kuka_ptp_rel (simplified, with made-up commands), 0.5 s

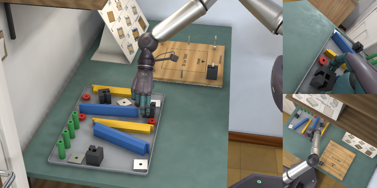R joints 30 70 47 75 -9 49 -92, 594 86 842, 0 0 -100, -1 100 0, 57, tips 15 11 124, 24 82 126, 7 83 125, -10 40 66, -21 40 60. Torso joints 703. Base. Camera 394 1309 1755, 15 -81 -57, -98 -18 0

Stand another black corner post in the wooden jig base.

GRIP(25.5)
SET_thumb({thumb_x 0.0, thumb_y 14.2, thumb_z 0.1})
SET_index({index_x 0.0, index_y -15.0, index_z 0.1})
SET_middle({middle_x 0.0, middle_y -13.8, middle_z -0.2})
